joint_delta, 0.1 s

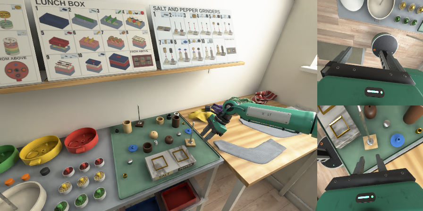R joints 111 82 -123 100 -63 60 -59, 536 -457 66, 18 46 -87, 92 -38 -1, 36. L joints 138 80 -97 128 123 -116 55, 337 382 336, 0 0 -100, 0 -100 0, 110. Torso joints 601. Base. Head -22 30. Camera 138 -34 567, 80 -32 -50, -37 -93 0

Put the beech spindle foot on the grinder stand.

R498484498488509494491500 L500501500501500500500500 B500500500 E500500
